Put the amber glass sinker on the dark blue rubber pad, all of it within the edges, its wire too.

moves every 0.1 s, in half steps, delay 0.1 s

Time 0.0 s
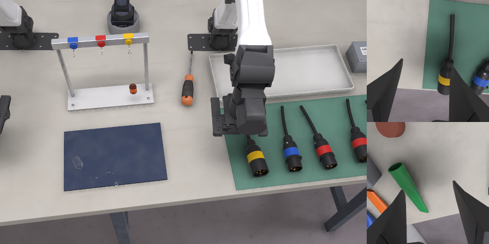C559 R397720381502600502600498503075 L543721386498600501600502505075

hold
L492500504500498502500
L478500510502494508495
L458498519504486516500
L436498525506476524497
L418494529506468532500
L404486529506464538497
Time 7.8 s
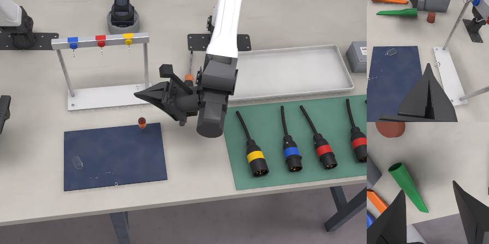C559 R397720381502600502600498503075 L485701382410542509510499599000

L538524377498480508500
L537522390500482508500
L533518406500484508500
L527514420500488508500
L521508438500490508500
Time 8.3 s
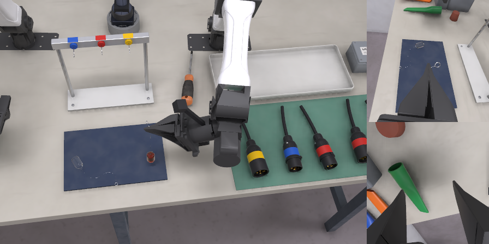C559 R397720381502600502600498503075 L491706365409542500501501600000

L513504454
hold
hold
L504496484
hold
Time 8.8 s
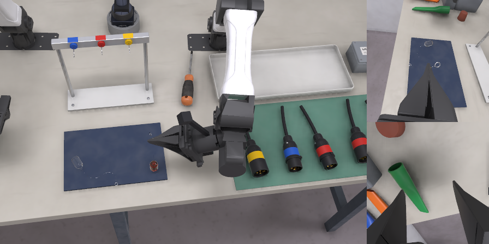C559 R397720381502600502600498503075 L493708360409542498498501600000

hold
hold
hold
hold
hold
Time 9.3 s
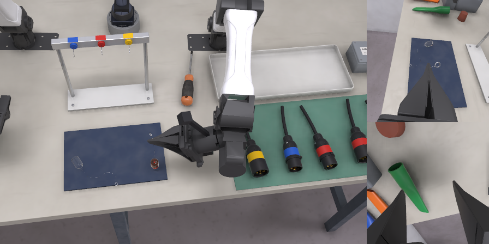C559 R397720381502600502600498503075 L493708360409542498498501600000

hold
hold
hold
hold
hold
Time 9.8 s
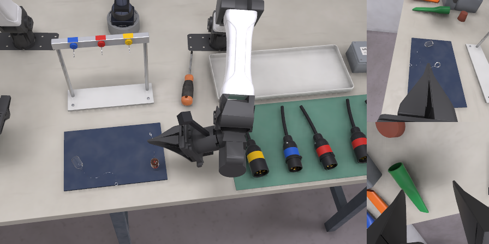C559 R397720381502600502600498503075 L493708360409542498498501600000

hold
hold
hold
hold
hold
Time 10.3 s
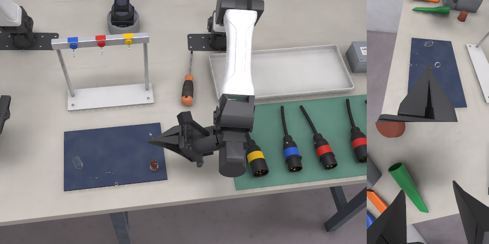C559 R397720381502600502600498503075 L493708360409542498498501600000

hold
hold
hold
hold
hold
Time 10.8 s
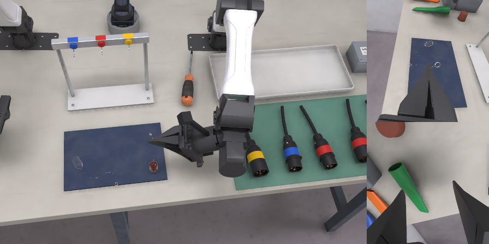C559 R397720381502600502600498503075 L493708360409542498498501600000

hold
hold
hold
hold
hold
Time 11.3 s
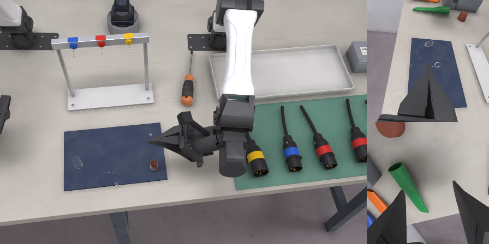C559 R397720381502600502600498503075 L493708360409542498498501600000

hold
hold
hold
hold
L494510496504500506500
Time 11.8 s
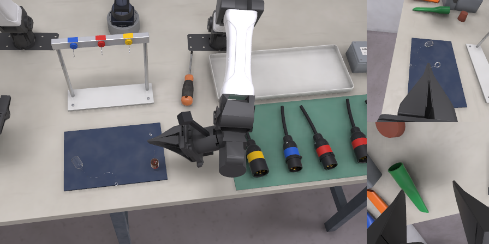C559 R397720381502600502600498503075 L493708360409542498498501600000

L486522504504502502500
L480528508502502498500
L478534510498504490500
L474540514492504478500
L468538516482506466500
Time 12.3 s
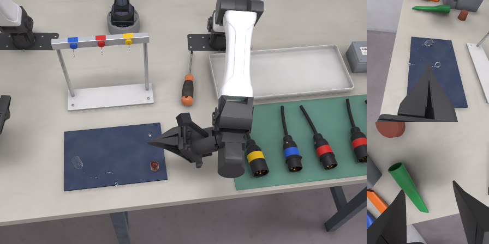C559 R397720381502600502600498503075 L491711361410543499499501600000

L464538516477506454500
L460534519473506448500
L458524515471506444500
L456520513469506444500
L456524513469506442500
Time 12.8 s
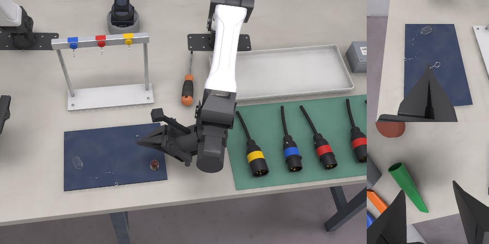C559 R397720381502600502600498503075 L484717364420560499506509599000

L458530513471504442500
L458530509469502442500
L458524505467502444500
L458526503467502444500
L458530501467500444500
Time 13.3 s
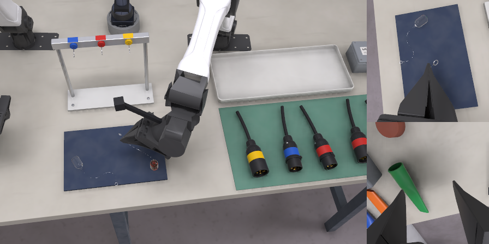C559 R397720381502600502600498503075 L474723368440580494517519597000

L460538501471500444500
L462544502471502442500
L466548504473502442500
L470552504475502442500
L476558506477502440500
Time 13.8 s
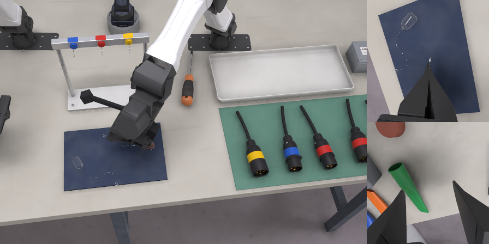C559 R397720381502600502600498503075 L464730373467593483530527591000

L480564508479500438500
L482564508479500438500
L482558506479500440500
L484552504479502442500
L488548500479502446500
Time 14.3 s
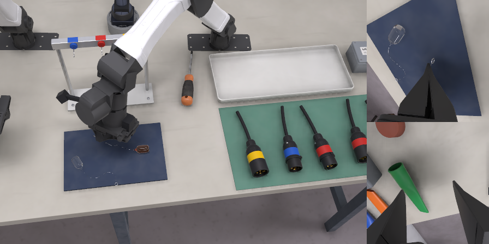C559 R397720381502600502600498503075 L457738375492596474541527587000

L496540500483500454500
L506534500488498462500
L512524500492496472500
L516516496
hold
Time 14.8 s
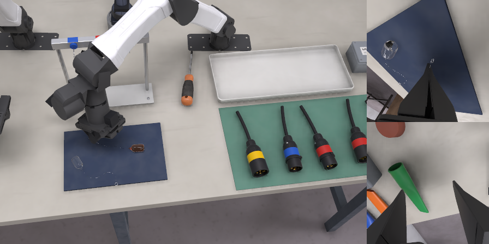C559 R397720381502600502600498503075 L454742376510593465549525583000

hold
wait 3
L500500500500500500500
hold
hold
hold
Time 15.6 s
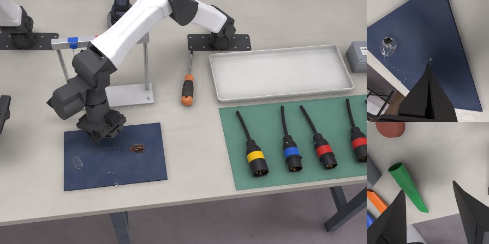C559 R397720381502600502600498503075 L455742376512593465549525583000

L500500500500500500518
hold
hold
hold
hold
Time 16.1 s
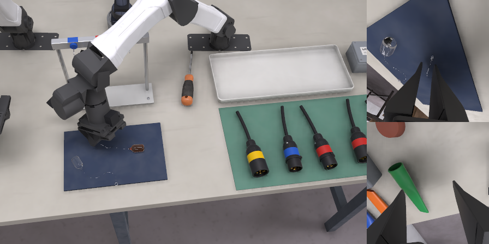C559 R397720381502600502600498503075 L456742376512593465549525583018

hold
hold
hold
hold
L504492500502496502505
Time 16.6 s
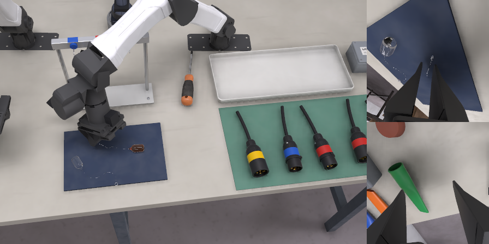C559 R397720381502600502600498503075 L456742376512593465549525583018

L508478498504494506511
L510442500508494518500
L510406502510496530507
L516372496513494542500
L522344490511494548506
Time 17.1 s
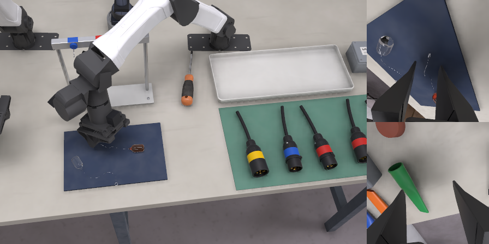C559 R397720381502600502600498503075 L457741376510595469547523585036

L530338488511496550500
L534352488511498548503
L532382492513500542500
L528412500512502532500
L516438508510504524500
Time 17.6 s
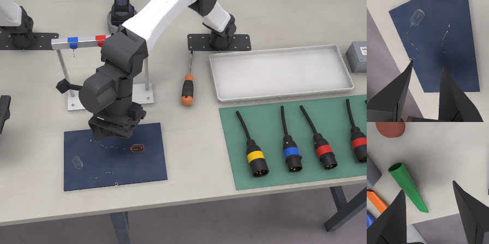C559 R397720381502600502600498503075 L464719371487596474534529590045

hold
L498460514
hold
hold
L498462508
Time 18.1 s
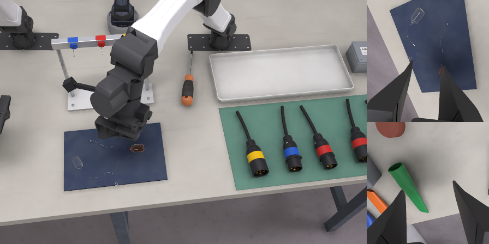C559 R397720381502600502600498503075 L465718372483596479533526591045

hold
hold
hold
hold
hold
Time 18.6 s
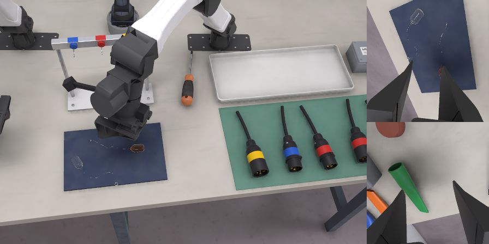C559 R397720381502600502600498503075 L465718372482596479533526591045

hold
hold
hold
hold
hold
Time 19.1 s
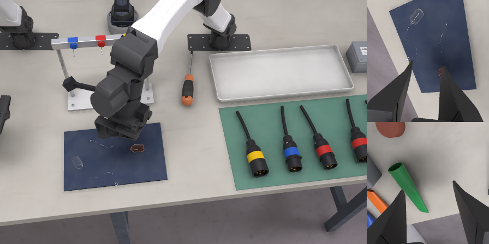C559 R397720381502600502600498503075 L465718372482596479533526591045

done
